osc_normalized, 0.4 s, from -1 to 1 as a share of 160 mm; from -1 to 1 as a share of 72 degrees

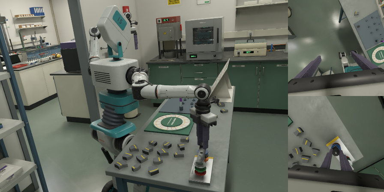R -83 -740 932, -1 2 -100, -37 -93 -1, 28. L 437 243 1277, 0 0 -100, 0 -100 0, 128. Base. Camera -918 -1236 1519, 66 67 -32, 69 -72 -10

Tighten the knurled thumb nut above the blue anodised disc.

[0.000, 0.001, 0.000, 0.003, 0.003, -0.119, 0.71, 0.000, 0.000, 0.000, 0.000, 0.000, 0.000, -1.00, 0.000, 0.000, 0.000]
